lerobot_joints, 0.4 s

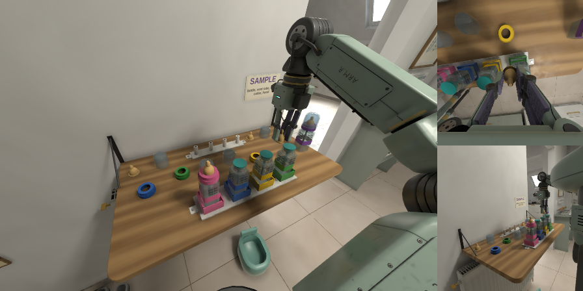R joints 56 116 -63 87 -62 115 11, 680 -47 173, 1 0 -100, 55 -84 0, 23. Torso joints 619. Base. Camera 241 25 407, 79 24 -57, 29 -96 0
{"j1.pos": 56.3, "j2.pos": 116.0, "j3.pos": -62.9, "j4.pos": 87.5, "j5.pos": -62.4, "j6.pos": 115.0, "j7.pos": 10.8, "grip.pos": 19, "t1.pos": 619.3, "forward.pos": 0.0, "left.pos": 0.0, "turn_left.pos": 0.0}

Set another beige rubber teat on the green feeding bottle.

{"j1.pos": 60.2, "j2.pos": 116.3, "j3.pos": -64.0, "j4.pos": 87.1, "j5.pos": -62.9, "j6.pos": 114.4, "j7.pos": 6.3, "grip.pos": 18, "t1.pos": 618.3, "forward.pos": 0.0, "left.pos": 0.2, "turn_left.pos": 0.0}
